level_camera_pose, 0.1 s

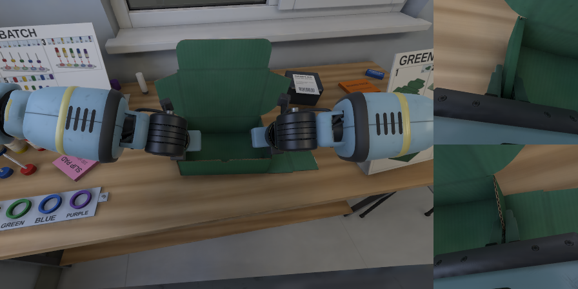R 137 421 354, -7 80 60, 99 0 12, 3. L -98 422 331, -3 83 55, 100 1 4, 14. Base. Camera 1205, 0 79 62, 100 0 0
R534605339493580560599500512003 L476605333497583555600501504014 B500500500

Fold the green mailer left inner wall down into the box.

R534607338493581558599500512018 L474611333493582557600506503014
